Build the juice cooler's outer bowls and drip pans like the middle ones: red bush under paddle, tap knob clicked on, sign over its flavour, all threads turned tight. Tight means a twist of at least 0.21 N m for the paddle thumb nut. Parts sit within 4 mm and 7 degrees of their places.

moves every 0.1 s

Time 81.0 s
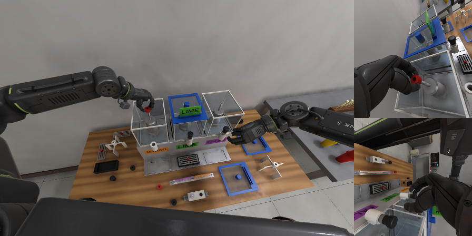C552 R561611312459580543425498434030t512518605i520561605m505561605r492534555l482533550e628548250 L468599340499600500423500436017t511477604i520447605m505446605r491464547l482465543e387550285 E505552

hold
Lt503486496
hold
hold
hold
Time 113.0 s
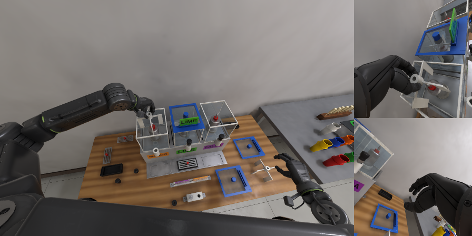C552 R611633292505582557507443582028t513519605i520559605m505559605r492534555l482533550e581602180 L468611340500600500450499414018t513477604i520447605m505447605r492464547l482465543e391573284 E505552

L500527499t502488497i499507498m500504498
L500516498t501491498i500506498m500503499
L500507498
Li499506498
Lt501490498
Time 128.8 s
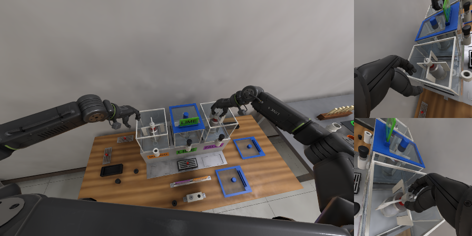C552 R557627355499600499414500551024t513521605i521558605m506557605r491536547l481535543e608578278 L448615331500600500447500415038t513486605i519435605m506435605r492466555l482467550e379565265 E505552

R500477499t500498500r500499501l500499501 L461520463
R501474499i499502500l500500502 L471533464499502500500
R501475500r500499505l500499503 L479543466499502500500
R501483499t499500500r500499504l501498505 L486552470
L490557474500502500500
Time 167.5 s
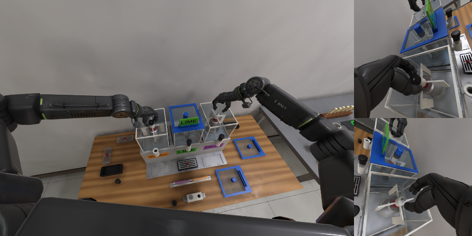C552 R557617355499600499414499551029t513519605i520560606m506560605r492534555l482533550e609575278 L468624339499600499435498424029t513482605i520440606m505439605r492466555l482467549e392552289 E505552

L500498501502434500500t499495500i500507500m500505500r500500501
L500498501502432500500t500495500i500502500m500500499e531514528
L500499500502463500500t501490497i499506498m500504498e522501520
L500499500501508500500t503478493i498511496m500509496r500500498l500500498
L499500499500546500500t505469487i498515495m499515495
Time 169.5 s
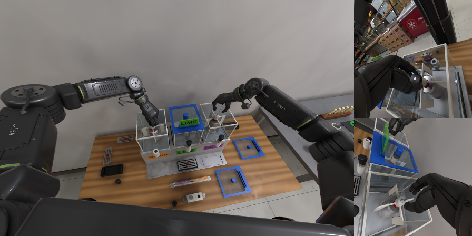C552 R557618355499600499414499551029t513519605i520560606m506560605r492534555l482533550e609575278 L468625340501600500425500567025t516480605i520441606m505442605r492467549l482467544e408558303 E505552

L499499499500446501500t498501499i500498499m500498499
L499499499500435500500t499501499i500497499m500497499e463487472
L499499498500436500500t499504499i500496499m500497500r500500502l500500501
Re499501502 L499499498500442499500t499503500i500498500r500500503l500500503e480477482
L500499499501450499500
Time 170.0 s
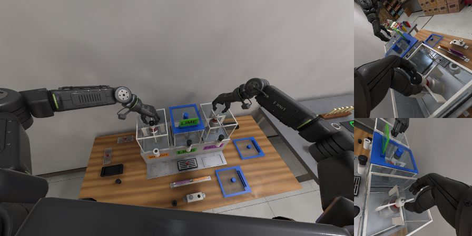C552 R557618355499600499414499551029t513519605i520560606m506560605r492534555l482533550e609575278 L468625340499600500401499487033t514483604i520437605m505438605r492467551l482467545e396552293 E505552

L501499498501454499500t499500500i500501500r500500502e495479494
L502499497500457499500r500500502l500500501e493497493
Re499499501 L502499497500457499500r500499503l501500503e491520491
L500499499500454500500t499497500i500504500m500503500
L499499500501446500500t499491500i500505500m500504500
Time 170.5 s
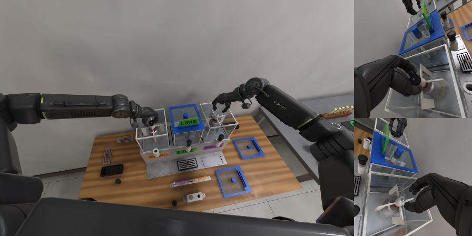C552 R557618355499600499414499551029t513519605i520560606m506560605r492534555l482533550e609575278 L468625339499600499430499429031t513483604i520439605m505439605r492466555l482467549e392551289 E505552

L499498501501437500500i500505500m500505500l500500501
L500498501502432500500t500497500i500499500m501500500e526521523
L501498501502444500500t501495499i499504499m500504499e528509526
L501499500502485500500t503483495i499510498m500508497r500500498l500500498
L500499500501528501500t505472489i498515496m499513495
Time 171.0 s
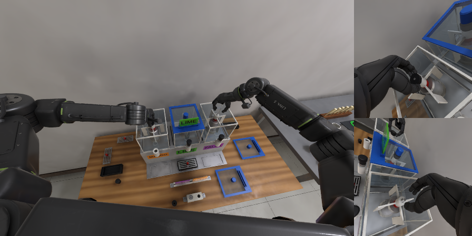C552 R557618356499600499414499551029t513519605i520560606m506560605r492534555l482533550e609575278 L468625340501600500501500400024t510479604i520443605m505442605r492466555l482467550e398558295 E505552

L499499499500557501500t506470488i498514496m499513495r500500497
L499499499500565500500t506469487i498515495m500513495l501500498e483477485
L500499499500560499500t504470487m500513495r500500498
L500499500500552499500t503471488i498517495r500500498l501500498
L500499500500546499500r499500498l500500498
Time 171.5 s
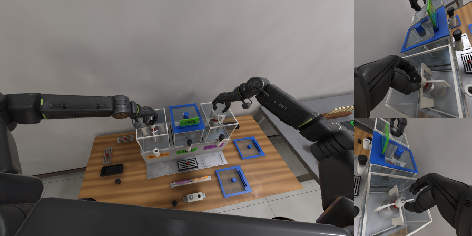C552 R557617355499600499414500551029t513519605i520560606m506560605r492534555l482533550e610574278 L469625339499600499426499433021t513477604i520442605m504443605r492466551l483467547e393549290 E505552

L500499501501544500500
L501499500501545500500r500500498l500500498
L501498500501548499500
L501499499500555499500e518523517
L501499499499562499500t499470487r500499499l500499499
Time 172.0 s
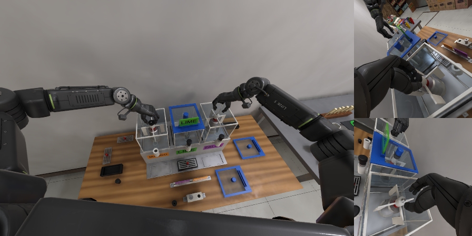C552 R557617356499600499414499551029t513519605i520560606m506560605r492534555l482533550e609574278 L468624340499600500400499496021t517477604i519442606m504444604r492466549l482467544e396552294 E505552

L501499498499567499500e539515531
L501498498500564499500t497479492i499513496m501508497
L501498497500546499500t498494498i500504499m500502499l500501500
L500499497500519500500t498501500i500499500m500499500r500501501
L499499496500483500500t496501500i500499500m500497500e490497493
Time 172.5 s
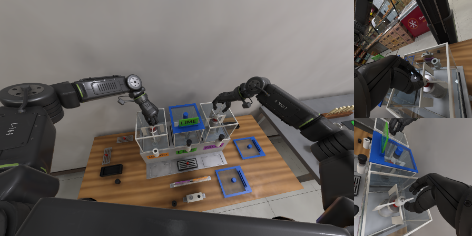C552 R557617355499600499414499551029t513519605i520560606m506560605r492534555l482533550e609574277 L468624339500600499426501567023t521478604i519441606m504444604r492466548l482467544e408557302 E505552

L498499497501455501500t496502500i500498500m500497500e472492481
L498499499501438501500t497501500i500497500m500497500
L499500499500434500500t499503500i500496500m500496500e466485473
L500499500501440499500i500498500
L501499499501447499500t498503500r500500501l501500501
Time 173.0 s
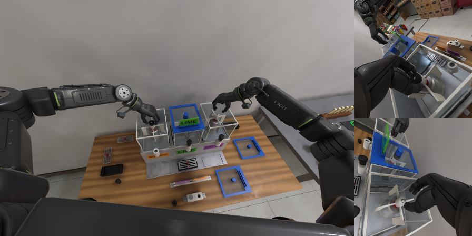C552 R557617355499600499414499551029t513519605i520560606m506560605r492534555l482533550e609575278 L468625340499600500400499493031t517482604i519437606m504439605r492466549l482467544e396552294 E505552

L501499498501453499500t497502500i501501500m501500501r500500502l501500502
L501499497500456499500t497501500r500499504l500500505e496488495
L502498496500457499500t497500500m501500500r500500503e490513491
Re498501502 L501499498500456499500t498499500i500503500m501502500r499500504l500500504e490528490
L500498500501449500500t499495500i500507499m501505500
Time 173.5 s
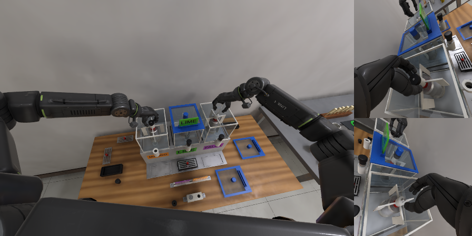C552 R557617355499600499414499551029t513519605i520560606m506560605r492534555l482533550e609574278 L468625339499600499426498433032t513483604i520438606m505439605r492466553l482467549e392550290 E505552

L499499501502440500500m500505500
L500498501502434500500t500496500i500501500m500500499r500500501
L500498501502433500500t500496500m500499499e530512528
L500498500501467500500t501492498i499504499m500505498
L500499500501512500500t502481494i499511497m499511497r500500498l500500498
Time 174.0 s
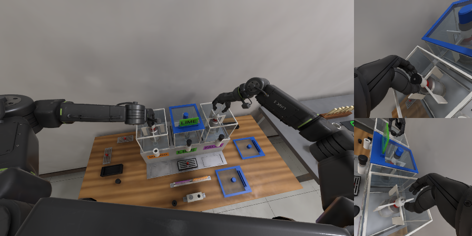C552 R557618356499600499414499551029t513519605i520560606m506560605r492534555l482533550e609575278 L468625340501600500502500400025t511480605i520442605m506441605r491466555l482467550e398558296 E505552

L500500500500549501500t505471488i498515495m499515495
L499500498500565500500t505470488r500500497l501500498e478481480
L500499498500563500500t502470488i498515496l501499498
L501499499500555499500t497474490m501511496r500500498
L502499499500548499500t493474489i499519494m501512496r500500498l500500498
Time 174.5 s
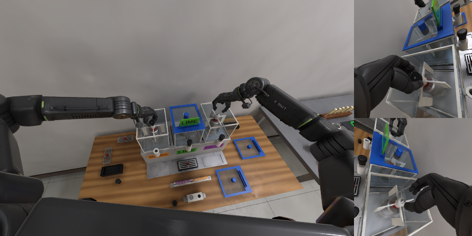C552 R557617355499600499414500551029t513519605i520560606m506560605r492534555l482533550e610575278 L468625340499600499430499428020t521476604i519441606m504446604r492466552l482466547e393551289 E505552

Re498500502 L502499499501545499500t490474489r500500498l500500498e509486510
L502499498501545499500t489473489m501510496r500500498
L502499497500546499500t486473488r500500498l500500498
L502499497500553499500
L502498496500561499500t483473488r500499498l500499498e525521522
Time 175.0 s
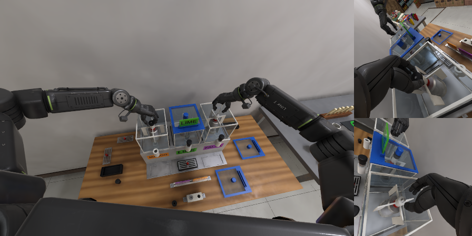C552 R557618355499600499414500551029t513519605i520560606m506560605r492534555l482533550e609575277 L468625340499600500401499488018t524476603i520441606m503448604r492466549l482467544e395552292 E505552

L502498496500568499500e537517531
Re499499502 L502498494499570500500t490474488i497521493e545512534
L500497491499555500500t510482492i498518494m501506496r500499499l500499500e538508526
L496497492500532501500t512492498i498518495m500506498e524504515
Lt510495500i499514496m500507498r500499500
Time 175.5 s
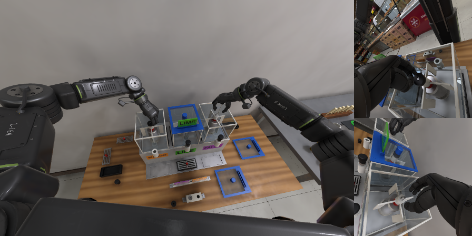C552 R556618355498600499414499551029t513519605i520560606m506560605r492534555l482533550e607574277 L468625339501600500425501566000t505457596i519448604m505452602r492465547l482465543e406557302 E505552

Lt509497500m499507498r500499500
L492502500499501501500t509501502i499509497m499506498
Lt508505504i500507498m500505499
Lt508509505i500506499m500503499
Lt507510506i500505499m500503499
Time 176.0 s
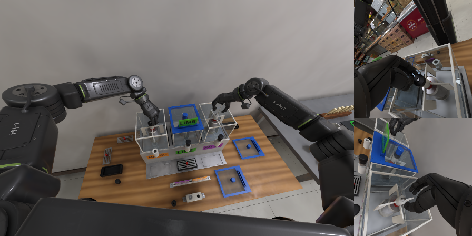C552 R556618355498600499414499551029t513519605i520560606m506560605r492534555l482533550e608574278 L469624340501600500427501568000t505456597i520448606m505450605r492464547l482465543e408557304 E505552

L492501499t507513506i500503499m500501499r500500501
L491500499t505520507i500496500m500494500l500500501
L492498499t504527507i500490500m500488500r500501504l501503504
L492497499t508529507i500489500m500488500r500502507l500502504
L492494500t508533507l500501503
L495491500500499501500t509529503
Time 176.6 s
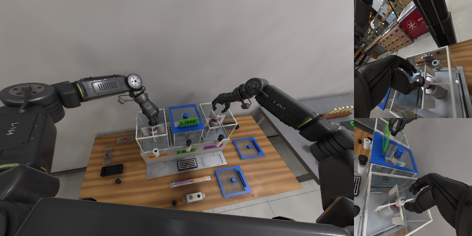C552 R557618356499600499414499551029t513519605i520560606m506560605r492534555l482533550e609574279 L469623340501600500427501568027t510477603i520437605m506437605r492466554l482467547e409557304 E505552

L498491500500486501500t506519501r500500502l501500501
L500492499500467501500t501500500l500500501e477494485
L500496497500451501500t498493500l500500501e468492477
L499498497500444500500t498492500l500500501e467488475
L499499497500442500500l501500502
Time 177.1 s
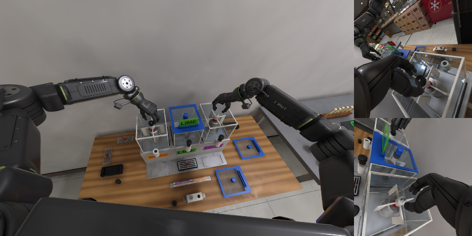C552 R557618355499600499414499551029t513519605i520560606m506560605r492534555l482533550e609574278 L468620340499600500404499527038t513487604i520436605m506436605r492466556l482467549e399553297 E505552

L499500499500442500500
L500499500500444499500
L501499498501449499500e493479491
L502500497501457498500e494493493
L502506497501472498500
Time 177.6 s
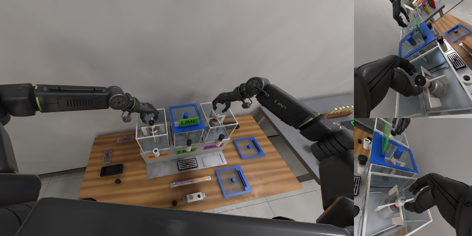C552 R557617355499600499414499551029t513519605i520560606m506560605r492534555l482533550e609574278 L468620340499600500414499450037t513485604i520436605m506436605r492466556l483467550e393545290 E505552

L501512499
L499513500500496500500
L499510500t499497500i500504500m500504500
L500506499500501500500t500491500i500510500m500509500
Lt500498500i500502500m500501500
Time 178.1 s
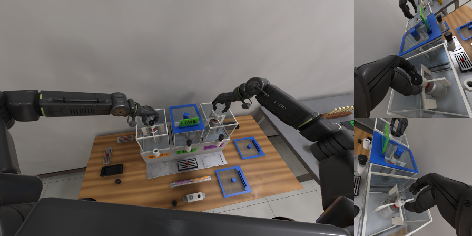C552 R557618355499600499414499551029t513519605i520560606m506560605r492534555l482533550e609574278 L468625340500600500420500440029t513482604i520440606m506440605r492466556l483467550e393548290 E505552

L500500498500501500500t501489498i499505499m500504499r500500498l500500499
Lt502479494i498509497m499508497l500500498
Lt503471490i498514496m499513495r500500497
Lt502476492i499512497m499511496l500500498
Lt502474490i499514496m500512496r500500498l500500498
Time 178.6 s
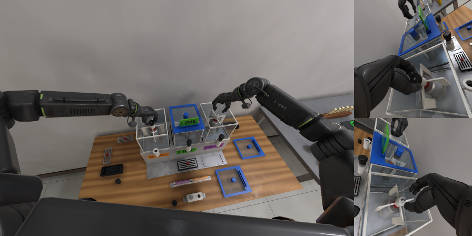C552 R557617356499600499414499551029t513519605i520560606m506560605r492534555l482533550e609574278 L468625340500600500419500441022t513478604i520443605m504444604r492466553l482467548e393548290 E505552

L501499499500503500500t502471488i498515495m500513495r500500498
L500499499500512500500r500500498l500500498
L500500499500521500500r500500498
L501499500500527500500r500500498l500499498
L501499499500528500500
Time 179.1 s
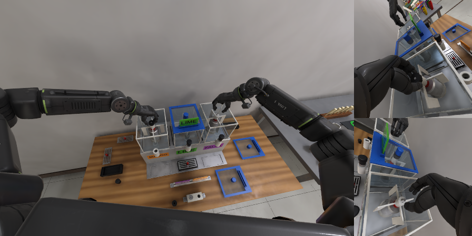C552 R557617356499600499414499551029t513519605i520560606m506560605r492534555l482533550e609574278 L468625340500600500408500461022t518478604i519443605m504445604r492466550l482466545e394548291 E505552

L501499498501529500500t497472488i498516495r499499498l500499498
L501499498501530499500
L501499497500530499500
L501499496500528500500t494472488i500517494m501510496r500499499l500499499
L502499496500522500500
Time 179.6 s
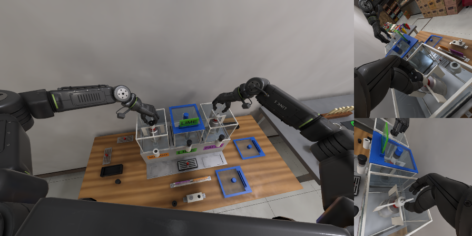C552 R557618355499600499414500551029t513519605i520560606m506560605r492534555l482533550e610574277 L468625340501600500400501502021t519477604i519441605m504447604r491465548l482465543e396554292 E505552

L501498497500499500500
Lt490472488m501508496r500499499
hold
L500499497
Lt491472488
hold
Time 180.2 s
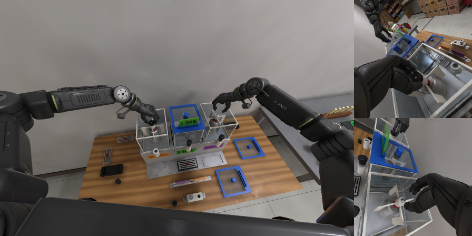C552 R557617355499600499414500551029t513519605i520560606m506560605r492534555l482533550e609574278 L468625340501600500400501496021t518477604i521442605m504446604r492464547l482464543e396555293 E505552

R498499498501499501500 Lt490472488
R490497497502497504500
R478494496505493510500
R463489494508489518500 Lt489472488i498517495
R451481493513486525500
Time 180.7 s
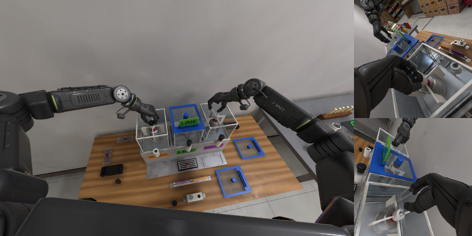C552 R548615354485599505411485542029t513519605i520560606m506560605r492534555l482533550e609576277 L468625341501600500400501496019t508475603i521442605m505446604r492464547l482464543e395555293 E505552

R443472492518486533500
R442461492523489539500 Lt505478492i496521493m500512496
R447448493527495545500 Lt514485495i496518495m499511496
R461439496530503548500e481546481 Lt511495500
R484435503530514549500e479549474 Lt511499502i498512497m499507498
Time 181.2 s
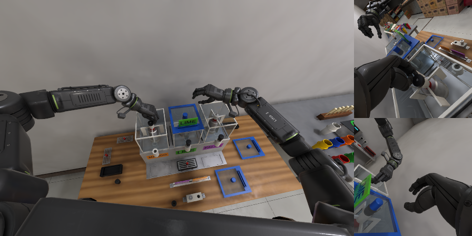C552 R524594353432565533436425516029t513519605i520560606m506560605r492534555l482533550e602592272 L469624340501600500400501497000t503454596i520448605m505451604r492464547l482464543e395554293 E505552

R513439510527527548500e477550467 Lt510504503i499510497m500506498
R545452514520539545500e474552458 Lt510508505i499508498m500504499
R575474514511549539500e473550450 Lt509511506i499507498m500503499
R598503509500554531500e471547442 Lt509513507i499506499m500502500
R611533497488555522500e470541436 Lt509514507i499505499m500501500r500500501l501501501
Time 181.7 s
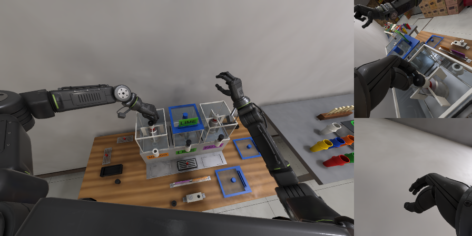C552 R551580361448514584499401516029t513519605i520560606m506560605r492534555l482533550e593612253 L469624341501600500400501498000t504455597i520447606m505450605r492464547l482465543e395554293 E505552

R614560480477551514500e468534430 Lt509515507r500501502l501501502
R607579460469544508500e468526426 Li500504499r500501503l500501503
R595587440465535503500e469518425 Lt509516507r500501503l500501503
R579585424464525498500e470509426 Lm500501500r500501503
R561576413465515495500e471501428 Ll501501502
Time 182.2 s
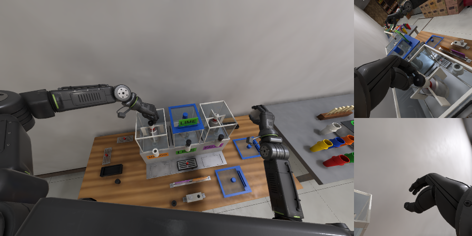C552 R596615340495553585525419552029t513519605i520560606m506560605r492534555l482533550e582622221 L469624341501600500400501498000t504455597i521447606m505449606r492466551l482466546e395555293 E505552

R545562408469506493500e472494433 Lt509517507i499503499m500500499r500500502
R533546409474501492500e473490439 L494502496r500500502l500500502
R523531414479497491500e476486447
R515518423484494491500e479485455 Ll500500501
R509509435488493491500e484484463 Lm500501500
